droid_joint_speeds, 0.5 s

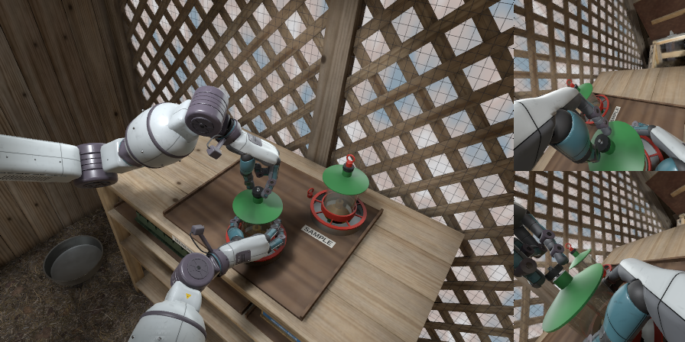R joints 50 16 -70 92 -21 -40 147, 716 240 103, 35 88 -31, 93 -37 0, 91, tips 22 4 153, 29 118 157, 7 113 154. L joints 48 33 -22 108 32 -95 26, 723 251 232, -1 1 -100, -100 3 1, 2, tips 4 -41 153, 41 -70 156, 9 -56 87. Torso joints 554. Base. Camera 554 -372 823, 19 74 -64, 97 -24 2

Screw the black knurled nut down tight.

[0.00, 0.00, 0.00, 0.00, 0.00, 0.00, 0.00, 0.36, 0.000, 0.000, 0.000, 0.000, 0.000, 0.000, 0.000, 0.000, 0.000, 0.00, 0.00, 0.00, 0.00, 0.00, 0.00, 0.00, 0.83, 0.039, 0.025, 0.000, -0.035, -0.023, 0.000, 0.000, 0.000, 0.000, 0.000, 0.000, 0.000, 0.000]
